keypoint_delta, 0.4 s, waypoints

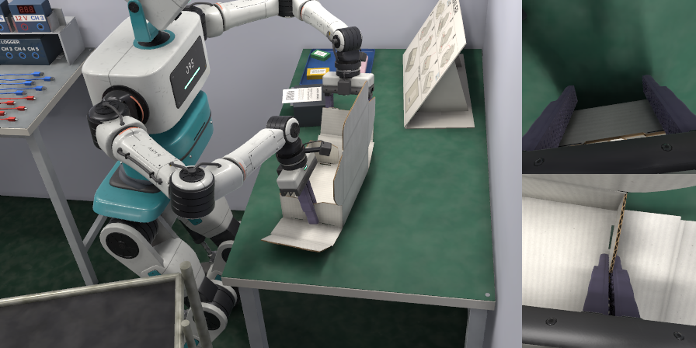R -2 1101 1218, 20 98 -8, -38 0 -92, 3. L 116 1069 1511, -5 97 -26, 93 -5 -37, 90. Base. Camera 1118, -7 61 79, 99 12 0

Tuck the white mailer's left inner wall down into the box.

R501516499497500496501500505 L448444469574447491580516458 B500500500
